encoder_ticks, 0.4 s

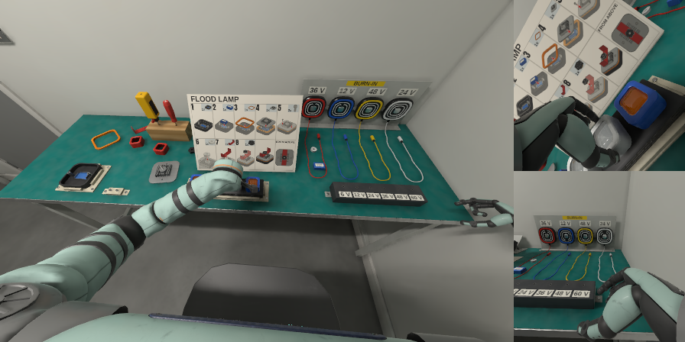R joints -17 67 18 72 143 -64 -1, 358 -588 110, 22 66 -72, 95 -31 0, 34, tips 13 7 104, 12 70 105, 5 37 62. L joints 34 27 -44 113 46 -118 94, 454 113 63, 0 13 -99, -100 -3 0, 31, tips 11 -9 104, 12 -67 105, 5 -38 53. Torso joints 278. Base. Camera 113 3 597, 59 5 -80, 7 -100 -1
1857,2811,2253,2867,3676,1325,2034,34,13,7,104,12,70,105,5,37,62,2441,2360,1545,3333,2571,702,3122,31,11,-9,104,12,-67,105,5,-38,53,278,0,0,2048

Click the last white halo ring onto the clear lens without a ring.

1855,2810,2255,2867,3677,1323,2033,34,13,7,104,12,71,105,5,37,61,2439,2356,1550,3339,2577,689,3124,16,13,-25,102,14,-51,102,5,-37,53,278,0,0,2048
